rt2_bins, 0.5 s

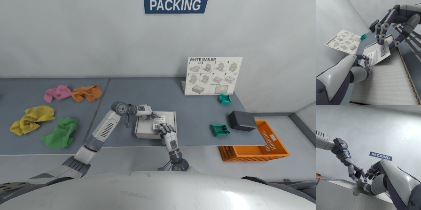R 380 -9 919, 81 49 -32, 40 -5 92, 18, tips 13 29 125, 21 62 125, 4 62 125, -12 63 121, -28 65 109. L 471 52 876, 7 -21 -98, -32 92 -22, 0, tips 32 -78 94, 31 -110 121, 5 -40 64, -10 -38 59, -22 -37 54. Base. Head 0 53. Camera 124 0 1484, 60 0 -80, 0 -100 0

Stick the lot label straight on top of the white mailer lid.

0 106 129 134 128 128 128 215 129 129 128 128 128 128 128 128 128 128 128 128 128 128 128 128 128 128 128 128 128 255 128 128 128 127 129 128 128 128 128 128 128 128 128 128 128 128 128 128 128 128
